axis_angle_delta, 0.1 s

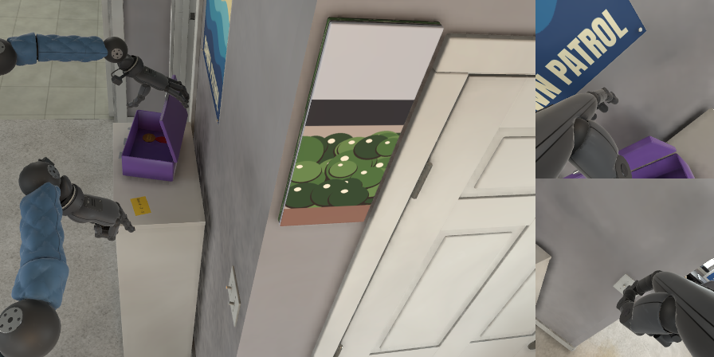R 432 3 370, 0 0 -100, 100 0 0, 0, tips 35 77 94, 29 106 123, 6 40 65, -13 38 59. L 611 550 287, 9 -1 -100, -99 10 -9, 96, tips 17 37 106, 32 -129 106, 6 -131 107, -20 -130 104. Camera 453 -795 1336, 28 67 -69, 96 -24 15

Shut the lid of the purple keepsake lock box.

right position: 0.0 0.0 0.0; rotation: 0.93 -0.37 0.05 0.1; thumb: 0.0 0.0 0.0; index: 0.0 0.4 -0.2; middle: 0.0 0.0 0.0; ring: 0.0 0.0 0.0
left position: 1.1 0.8 -0.5; rotation: 0.25 -0.86 -0.45 0.8; thumb: 0.0 0.0 0.0; index: 0.0 0.0 0.0; middle: 0.0 0.0 0.0; ring: 0.0 0.0 0.0
